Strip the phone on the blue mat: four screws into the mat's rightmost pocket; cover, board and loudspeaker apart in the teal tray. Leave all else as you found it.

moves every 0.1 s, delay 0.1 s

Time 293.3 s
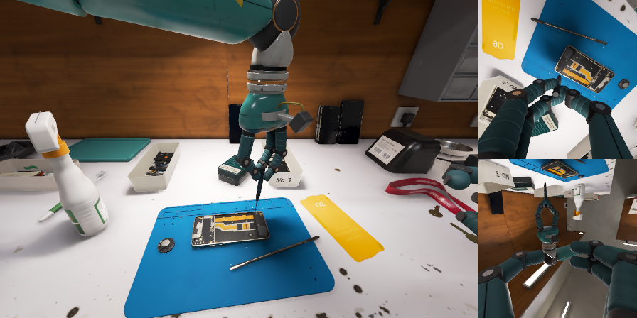C528 R553528287413500549451500413033t500474630i512525631m488524631e620518186 L510545323500600500416500446000t500509645i512493647m488503643e442475292 E499529

hold
hold
hold
hold
L500496500
L500493500
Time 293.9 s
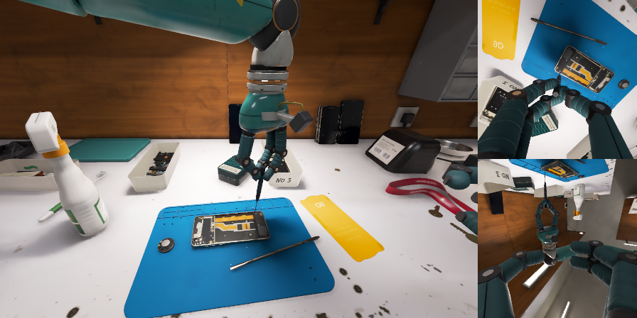C528 R553528287413500549451500413033t500474630i512525631m488524631e620518186 L510545323500600500416500446000t500509645i512493647m488503643e442475292 E499529

L500494500
hold
hold
hold
L500501500
L500502500
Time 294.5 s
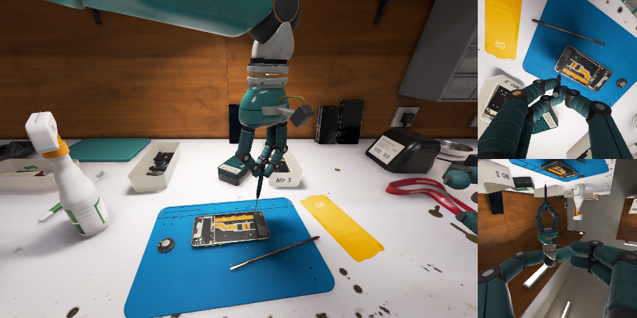C528 R553528287413500549451500413033t500474630i512525631m488524631e620518186 L510543323500600500416500446000t500509645i512493647m488503643e442474293 E499529

L500504500
hold
L500503500
hold
L500503500
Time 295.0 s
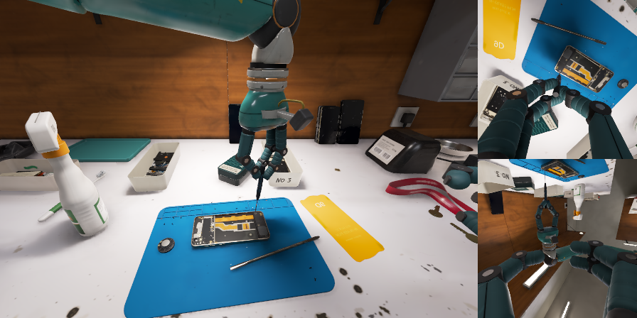C528 R553528287413500549451500413033t500474630i512525631m488524631e620518186 L510544323500600500416500446000t500509645i512493647m488503643e442475292 E499529

hold
L500502500
L500499500
hold
hold
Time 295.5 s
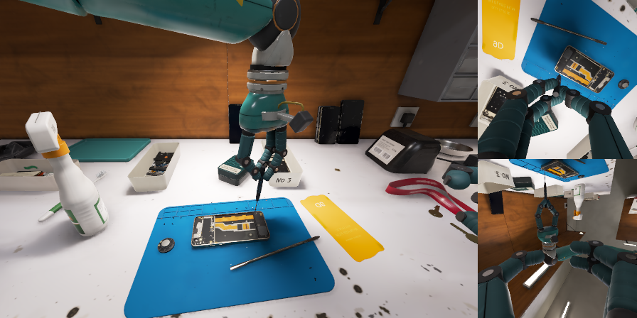C528 R553528287413500549451500413033t500474630i512525631m488524631e620518186 L510545323500600500416500446000t500509645i512493647m488503643e442475292 E499529

hold
L500500500
hold
hold
hold
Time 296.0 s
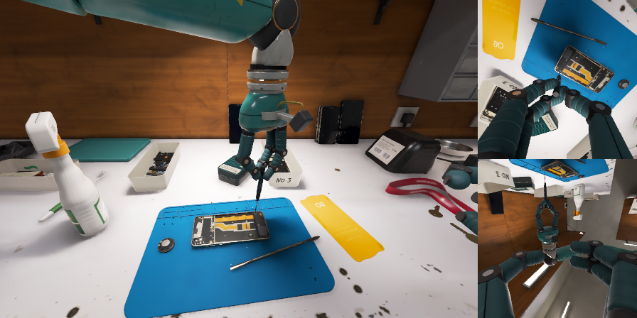C528 R553528287413500549451500413033t500474630i512525631m488524631e620518186 L510545323500600500416500446000t500509645i512493647m488503643e442475292 E499529

hold
hold
hold
hold
hold
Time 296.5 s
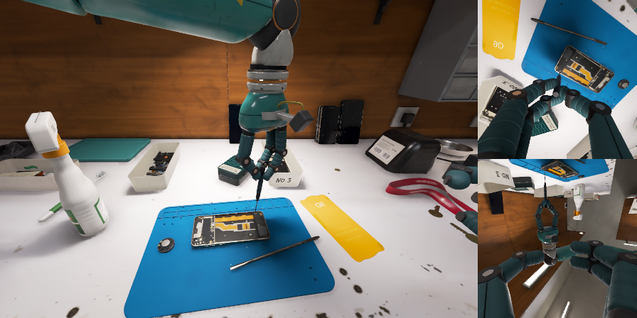C528 R553528287413500549451500413033t500474630i512525631m488524631e620518186 L510545323500600500416500446000t500509645i512493647m488503643e442475292 E499529

L500496500
L500493500
hold
hold
hold
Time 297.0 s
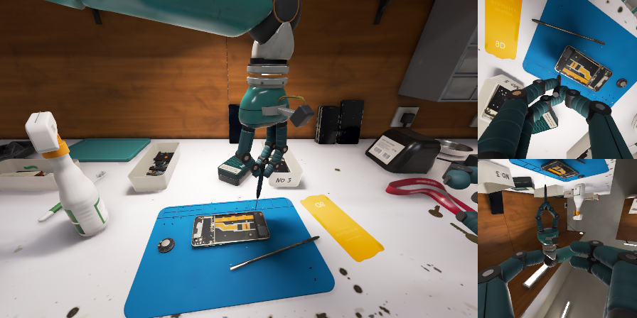C528 R553528287413500549451500413033t500474630i512525631m488524631e620518186 L510543323500600500416500446000t500509645i512493647m488503643e442474293 E499529

hold
L501502500
L501503499
L500504499
L500503500
hold
L500502500
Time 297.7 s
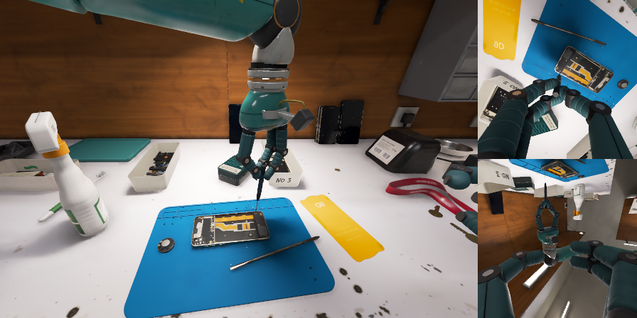C528 R553528287413500549451500413033t500474630i512525631m488524631e620518186 L510544323500600500416500446000t500509645i512493647m488503643e442475292 E499529

L500503500
hold
L500500500
hold
hold
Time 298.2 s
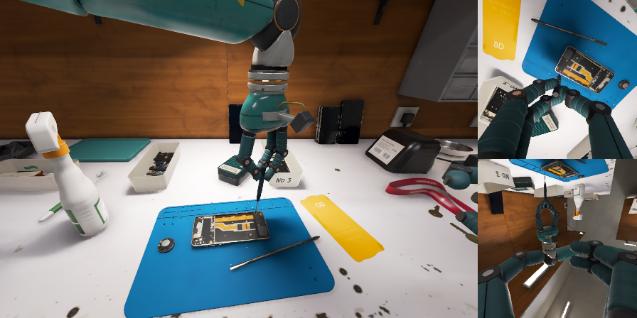C528 R553528287413500549451500413033t500474630i512525631m488524631e620518186 L510545323500600500416500446000t500509645i512493647m488503643e442475292 E499529

hold
hold
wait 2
L499500500500495500500
L499501501500483500500
L498501502500473500500
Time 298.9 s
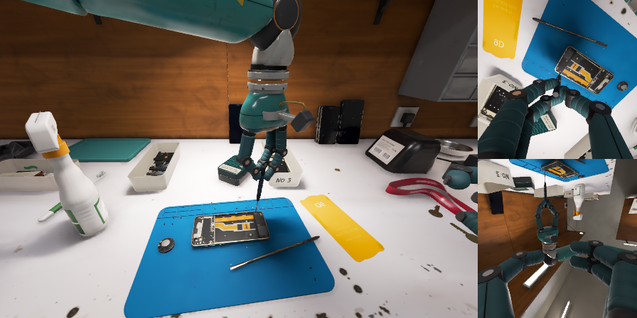C528 R553528287413500549451500413033t500474630i512525631m488524631e620518186 L510545323500600500419500441000t500509645i512493647m488503643e442475292 E499529

L498502501500470500500
L498502501500469500500
L498501501500469500500t500489495i500518491
L497501500500469500500
L498501499501469500500
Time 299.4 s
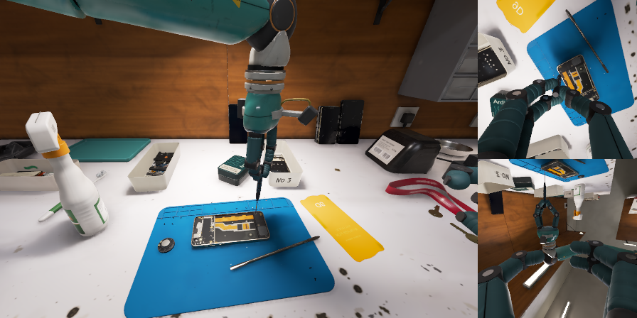C528 R553528287413500549451500413033t500474630i512525631m488524631e620518186 L509545324500600500464500407000t500509645i512493647m488503643e441476292 E499529

L498501499501469500500
L498501499500469500500
L498501499500469500500
L498501499500469500500
L498501499500469500500
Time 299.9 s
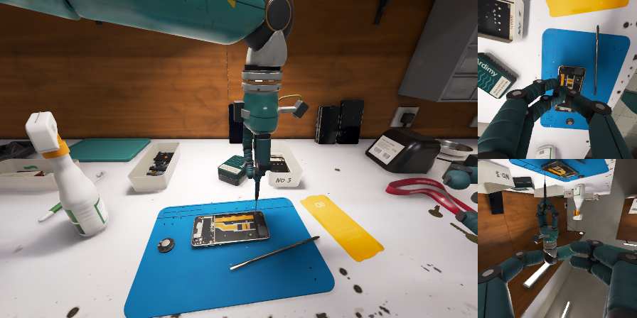C528 R553528287413500549451500413033t500474630i512525631m488524631e620518186 L508545324500600500521500402000t500509645i512493647m488503643e440476292 E499529

L498501499500469500500
L498501499500469500500
L498501498500469500500
L498501498500469500500
L499501498500469500500
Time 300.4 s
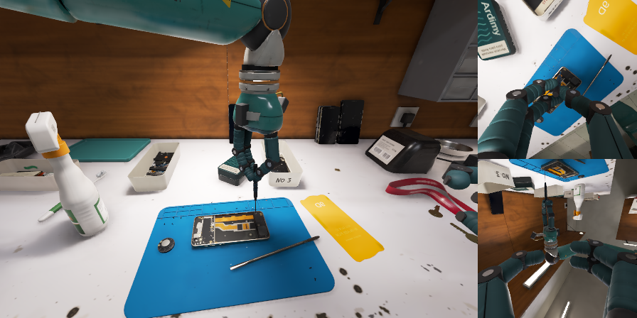C528 R553528287413500549451500413033t500474630i512525631m488524631e620518186 L507545323500600500572500430000t500509645i512493647m488503643e438477292 E499529

L500501498500469500500
L500501498500469500500
L500501497500469500500
L500501497500469500500
L501501498500469501500
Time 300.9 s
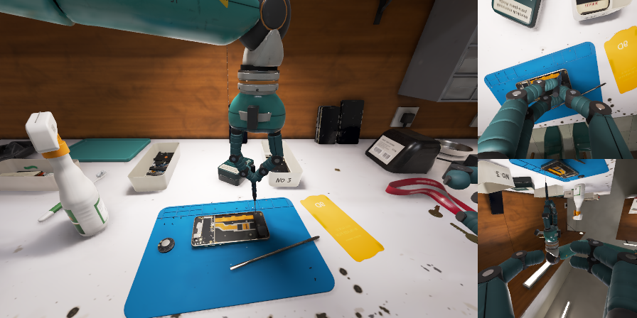C528 R553528287413500549451500413033t500474630i512525631m488524631e620518186 L506545322500600500598500482000t500509645i512493647m488503643e438478292 E499529

L502501498500469501500
L501501498500469500500
L501501498500469500500
L500501499500474500500
L501501499500486500500
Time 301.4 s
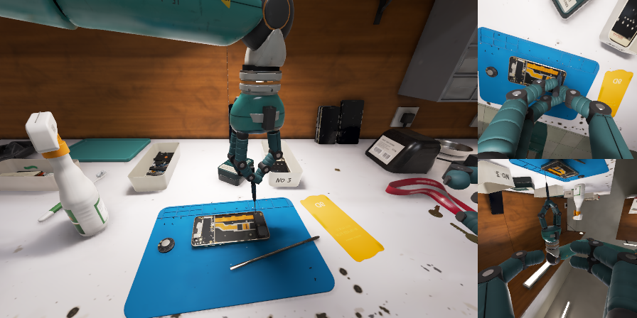C528 R553528287413500549451500413033t500474630i512525631m488524631e620518186 L507545321499600500592501538000t500509645i512493647m488503643e438479292 E499529

hold
hold
hold
hold
L500501500500494500500
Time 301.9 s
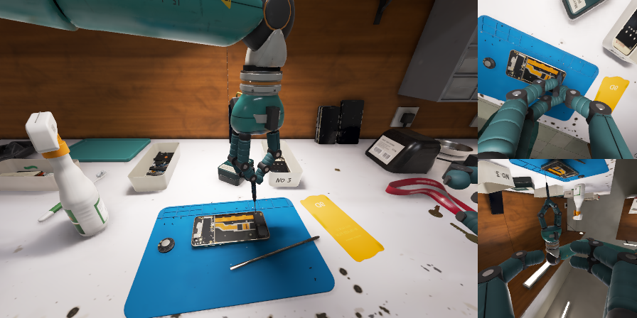C528 R553528287413500549451500413033t500474630i512525631m488524631e620518186 L507545321499600500589501545000t500509645i512493647m488503643e438479292 E499529

L501501499500482500500
L501501499500473500500
L502501499500469500500
L502501499500468500500
L502502498501469500500
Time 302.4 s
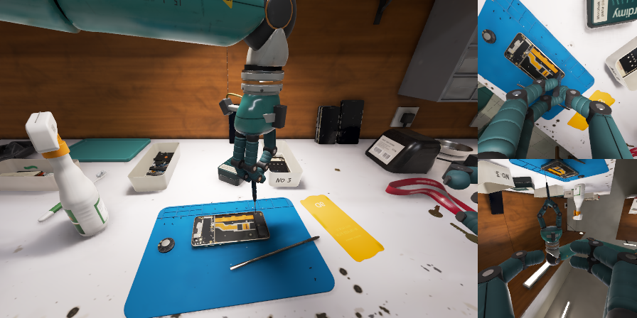C528 R553528287413500549451500413033t500474630i512525631m488524631e620518186 L507545320500600500564500577000t500509645i512493647m488503643e438480292 E499529

L501501498501469500500
L501501499500469500500
L502501500500468500500
L503501501500468500500
L503500501500469500500
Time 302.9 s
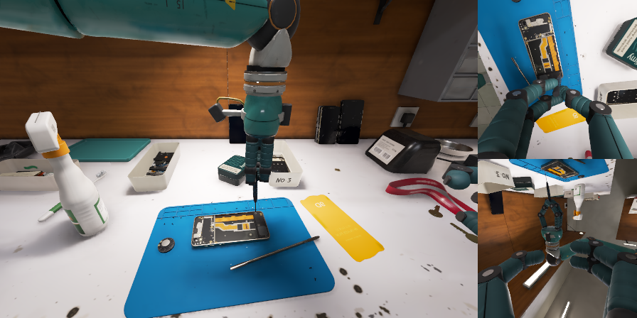C528 R553528287413500549451500413033t500474630i512525631m488524631e620518186 L508545320500600500510500599000t500509645i512493647m488503643e439481292 E499529

L502501500500469500500
L501502501500469500500
L501501502500469500500
L501501502500469500500
L501501501500469500500
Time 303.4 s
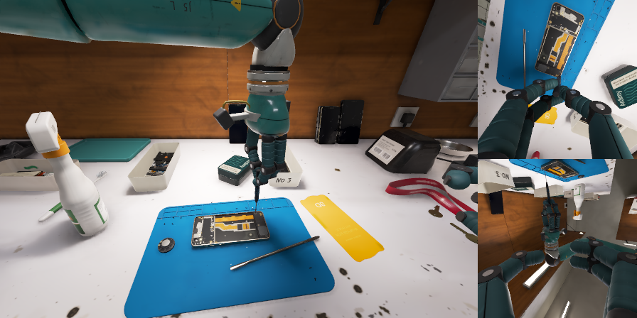C528 R553528287413500549451500413033t500474630i512525631m488524631e620518186 L509545320500600500454500589000t500509645i512493647m488503643e440482291 E499529

L502501502500469501500
L502501502500469501500
L501501501501469500500
L501501502501469500500
L500501503500469500500
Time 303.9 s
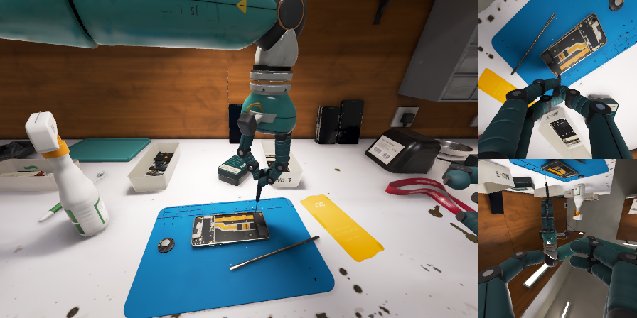C528 R553528287413500549451500413033t500474630i512525631m488524631e620518186 L510545321499600500412499548000t500509645i512493647m488503643e442484291 E499529

L500501503500469500500
L499501502501469500500
L499501501501469500500
L499501502500475500500
L500502501500487500500
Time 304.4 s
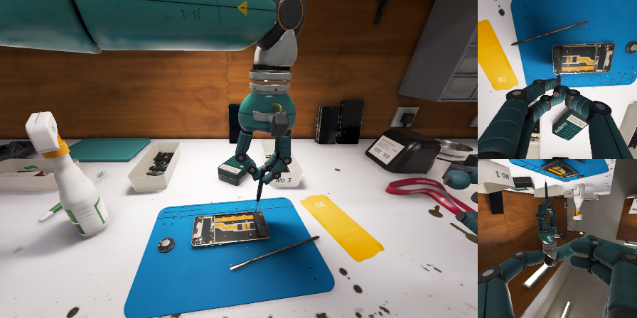C528 R553528287413500549451500413033t500474630i512525631m488524631e620518186 L510545322499600500400499493000t500509645i512493647m488503643e442485291 E499529

hold
L500501500
hold
hold
L500497500
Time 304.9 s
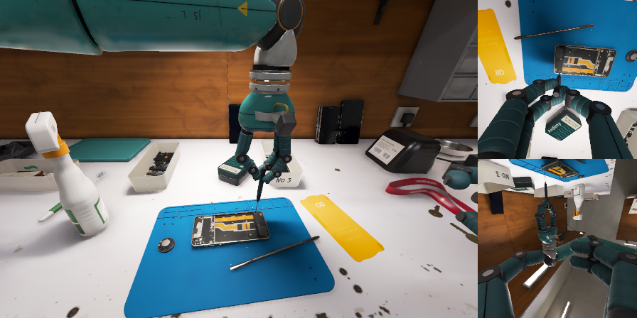C528 R553528287413500549451500413033t500474630i512525631m488524631e620518186 L510545323499600500401499486000t500509645i512493647m488503643e442486290 E499529

L500493500500504500500
L501493498500524500500
L500497496500545500500
L499500496500554500500
L500500497499556500500
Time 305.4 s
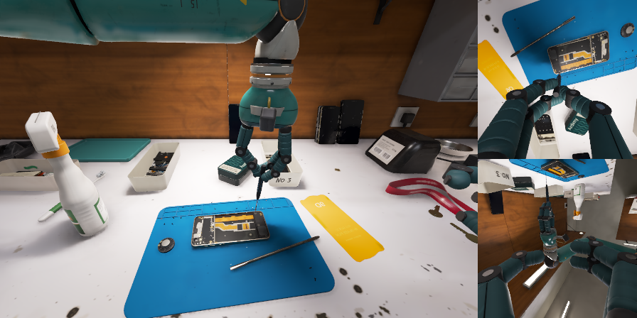C528 R553528287413500549451500413033t500474630i512525631m488524631e620518186 L510543321499600500405499530000t500509645i512493647m488503643e442484291 E499529

L499500497499556500500
L498500496500556500500
L497500496500556500500
L496500498500556500500
L496500500499556500500
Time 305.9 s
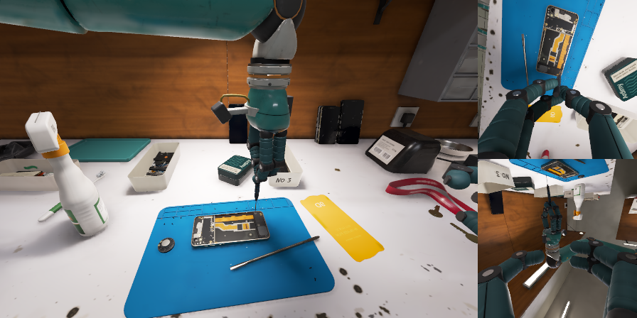C528 R553528287413500549451500413033t500474630i512525631m488524631e620518186 L509543320500600501479499598000t500509645i512493647m488503643e439481292 E499529

L497500500499556501500
L496500500500556500500
L496500500500556500500
L495500502500556500500
L497500502500557500500
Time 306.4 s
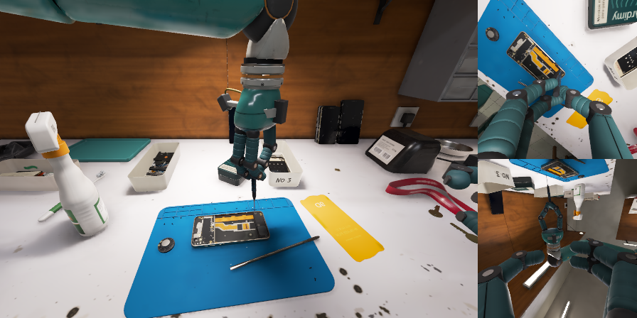C528 R553528287413500549451500413033t500474630i512525631m488524631e620518186 L507543320500600500574500567000t500509645i512493647m488503643e437478292 E499529

L498500503500557500500
L498500504500556500500
L499500504500556501500
L500500504500556501500
L501500505499556500500
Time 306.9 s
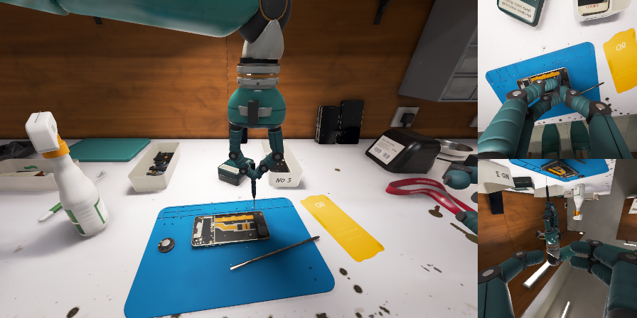C528 R553528287413500549451500413033t500474630i512525631m488524631e620518186 L506543321500600501595500469000t500509645i512493647m488503643e437476292 E499529

L501500505499556500500
L502500503500556500500
L503499503500556500500
L504500502500557500500
L504500501500557500500
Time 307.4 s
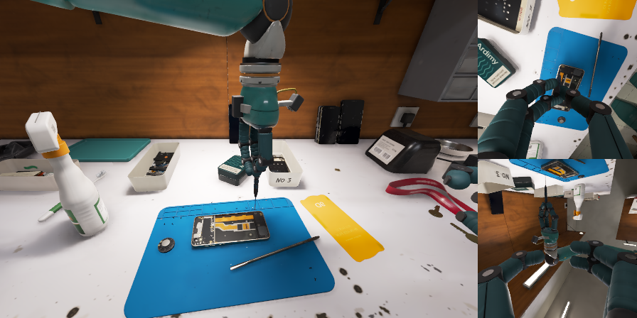C528 R553528287413500549451500413033t500474630i512525631m488524631e620518186 L507543324500600500521500402000t500509645i512493647m488503643e439474293 E499529

L504500500500556500500
L504500500500556500500
L504500499500556500500
L503500498500552500500
L502500499500533500500
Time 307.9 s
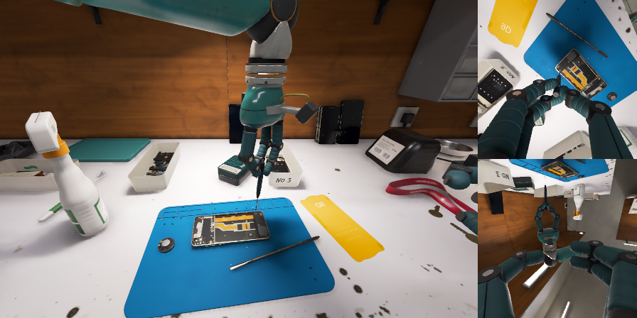C528 R553528287413500549451500413033t500474630i512525631m488524631e620518186 L509543323500600500426500433000t500509645i512493647m488503643e441473293 E499529

L501501500500512500500
hold
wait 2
L500501500
L500503500
L500504500
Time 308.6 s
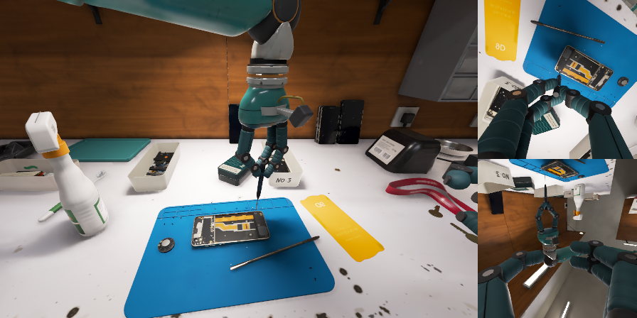C528 R553528287413500549451500413033t500474630i512525631m488524631e620518186 L510543323500600500414500449000t500509645i512493647m488503643e441473293 E499529

L500503500
L500502500
L500502500
L500502500
L500502500
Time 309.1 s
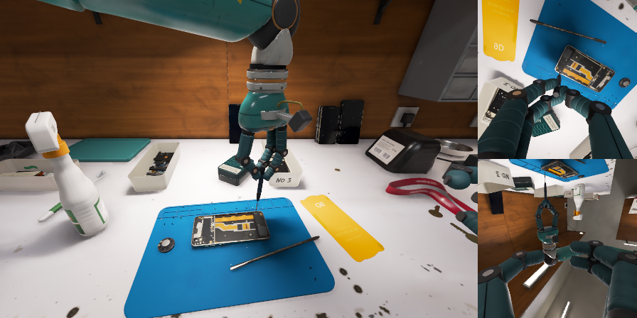C528 R553528287413500549451500413033t500474630i512525631m488524631e620518186 L510545323500600500414500449000t500509645i512493647m488503643e442474293 E499529

L500500500
hold
hold
hold
hold
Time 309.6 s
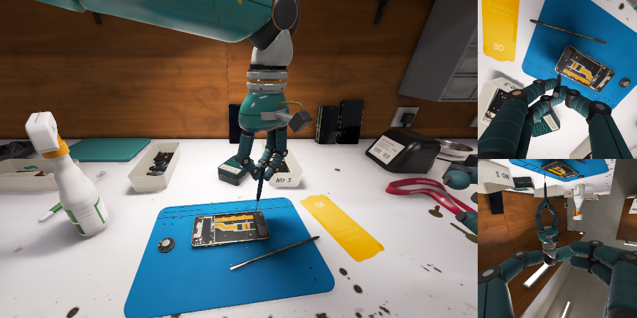C528 R553528287413500549451500413033t500474630i512525631m488524631e620518186 L510545323500600500414500449000t500509645i512493647m488503643e442474293 E499529

hold
hold
hold
hold
hold
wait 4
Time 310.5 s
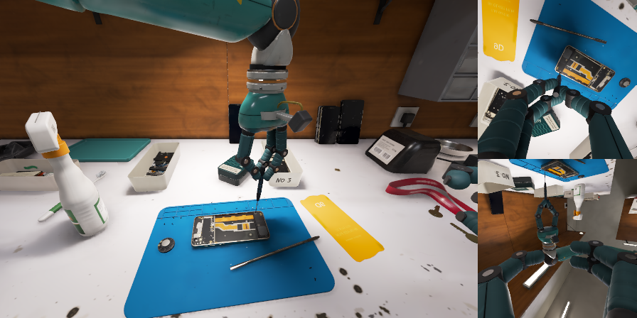C528 R553528287413500549451500413033t500474630i512525631m488524631e620518186 L510545323500600500414500449000t500509645i512493647m488503643e442474293 E499529

L499501500500490500500
L498501500500477500500
L498501501500470500500
L498502501500469500500
L498502501500469500500
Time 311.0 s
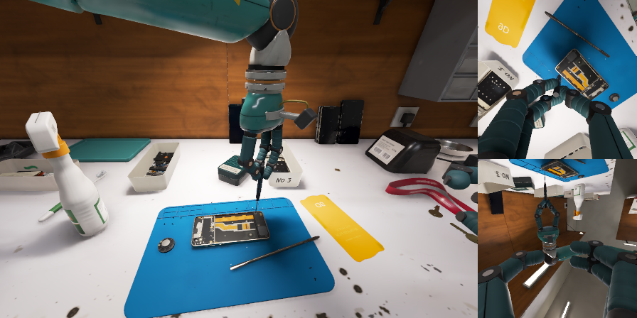C528 R553528287413500549451500413033t500474630i512525631m488524631e620518186 L509545324500600500436500423000t500509645i512493647m488503643e441474293 E499529

L498501500500469500500
L498501500500468500500
L497501500500468500500
L497502500500469500500
L498502500500469500500
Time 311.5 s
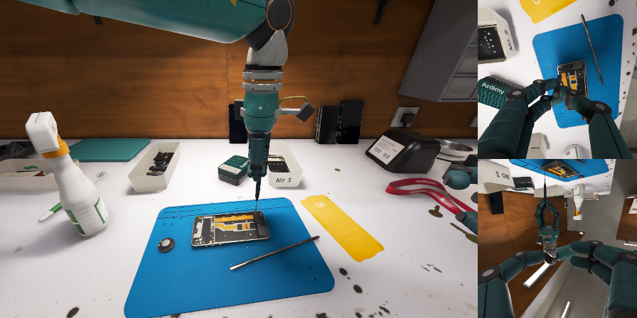C528 R553528287413500549451500413033t500474630i512525631m488524631e620518186 L508545324500600500490500401000t500509645i512493647m488503643e440475293 E499529

L498501499500469500500
L497501499500469500500
L498502499500469500500
L498501499500469500500
L499501498500469500500
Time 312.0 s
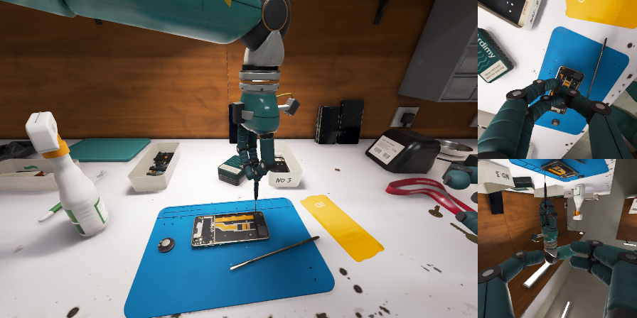C528 R553528287413500549451500413033t500474630i512525631m488524631e620518186 L507545323501600500546500411000t500509645i512493647m488503643e439475292 E499529

L499501498500469500500
L499501498500469500500
L499501498500469500500
L500501497500469500500
L500501497500468500500
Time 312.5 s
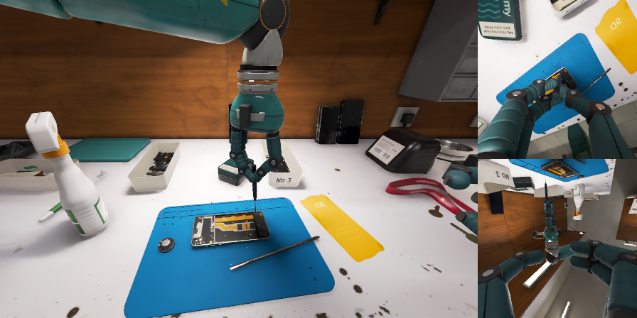C528 R553528287413500549451500413033t500474630i512525631m488524631e620518186 L506545322501600500588500452000t500509645i512493647m488503643e438476292 E499529

L500502498500468500500
L500502498500469500500
L500501498500469500500
L500501498500469500500
L501501498500469500500
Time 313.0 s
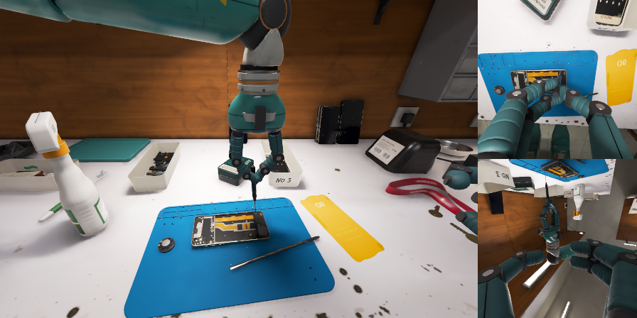C528 R553528287413500549451500413033t500474630i512525631m488524631e620518186 L506545321501600500600499509000t500509645i512493647m488503643e437477292 E499529

L501502498500470500500
L501502498500479500500
L501501499
hold
hold
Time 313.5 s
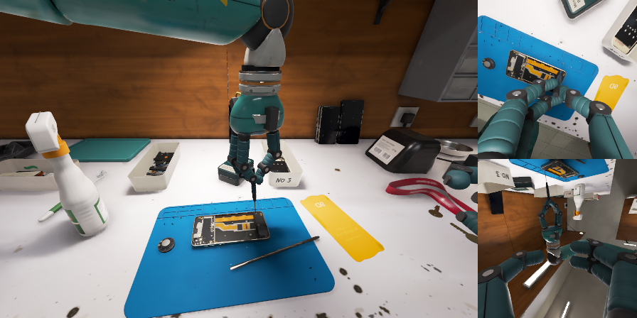C528 R553528287413500549451500413033t500474630i512525631m488524631e620518186 L507545320500600501590499544000t500509645i512493647m488503643e437478292 E499529

hold
L500501500500499500500
L501501500500489500500
L502502499500477500500
L502501499500470500500
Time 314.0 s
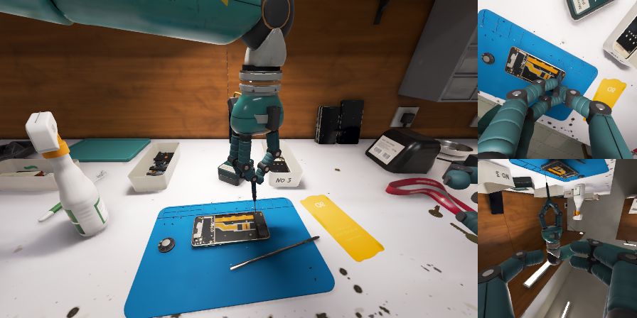C528 R553528287413500549451500413033t500474630i512525631m488524631e620518186 L507545320500600501584499554000t500509645i512493647m488503643e437478292 E499529

L502501499500469500500
L502502499500469499500
L502501500500469499500
L502501500500469500500
L502501500500469500500
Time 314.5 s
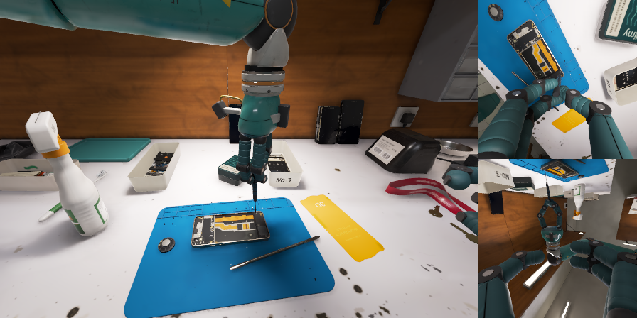C528 R553528287413500549451500413033t500474630i512525631m488524631e620518186 L508545320501600501540499592000t500509645i512493647m488503643e438479292 E499529

L503501500500468500500
L502502500500468500500
L501502501500469499500
L501501501500469499500
L502501501500469500500
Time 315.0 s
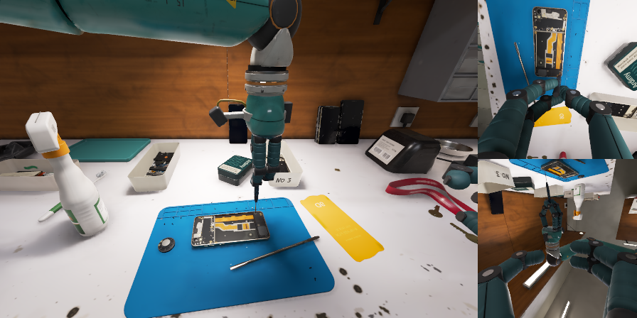C528 R553528287413500549451500413033t500474630i512525631m488524631e620518186 L509545320501600501482499598000t500509645i512493647m488503643e439480292 E499529

L503502502500469500500
L502501502500469500500
L501501502500469500500
L500501502500469499500
L500501503500469499500
